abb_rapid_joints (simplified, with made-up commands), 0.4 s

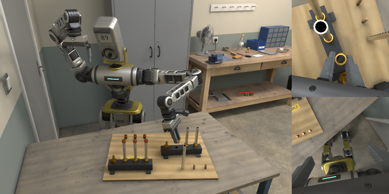R joints 164 18 -122 75 -25 110 -132, 324 -108 473, 0 0 -100, 0 -100 0, 110. L joints 120 69 -125 109 -102 87 -73, 430 415 108, 13 33 -93, 93 -36 0, 21. Torso joints 401. Base. Camera 1322 394 770, -89 -14 -43, -15 99 -1
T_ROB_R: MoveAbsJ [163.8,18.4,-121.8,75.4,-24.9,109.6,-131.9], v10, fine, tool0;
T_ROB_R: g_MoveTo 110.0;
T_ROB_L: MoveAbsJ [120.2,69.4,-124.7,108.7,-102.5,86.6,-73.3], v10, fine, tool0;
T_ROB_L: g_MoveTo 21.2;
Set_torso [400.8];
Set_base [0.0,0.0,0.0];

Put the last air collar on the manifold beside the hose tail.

T_ROB_R: MoveAbsJ [163.8,18.4,-121.8,75.5,-24.9,109.6,-131.9], v10, fine, tool0;
T_ROB_L: MoveAbsJ [118.9,69.9,-125.1,109.9,-103.0,86.1,-70.8], v40, fine, tool0;
T_ROB_L: g_MoveTo 0.0;
